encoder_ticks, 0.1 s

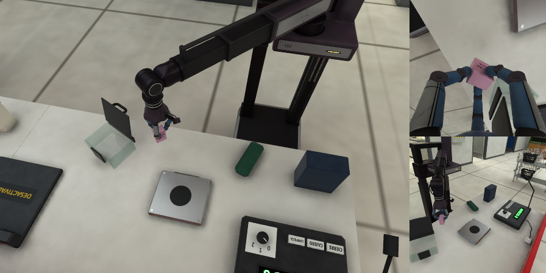R joints 40 181 169 0 -90 8, 654 -512 114, 0 0 -100, 66 -75 0, 32, tips 0 -22 146, 21 12 146, -22 13 146. Torso joints 780. Camera 1215 -217 952, -56 -12 -82, -21 98 0
2506,181,169,2048,1026,2145,32,0,-22,146,21,12,146,-22,13,146,780

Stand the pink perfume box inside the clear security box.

2506,181,169,2048,1026,2145,17,0,-12,142,8,6,140,-8,6,140,808
